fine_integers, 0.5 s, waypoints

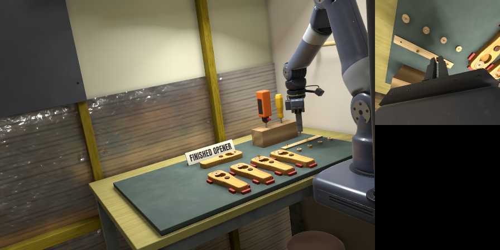R 445 -76 91, 0 0 -100, -72 70 0, 8. Base. Camera -534 847 437, 89 -41 -20, -44 -88 -15
44508,-7625,9082,-12217,28941,-36,780,0,0,0

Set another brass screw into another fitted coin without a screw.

41703,4396,9085,-12207,28912,38,520,0,-6,0
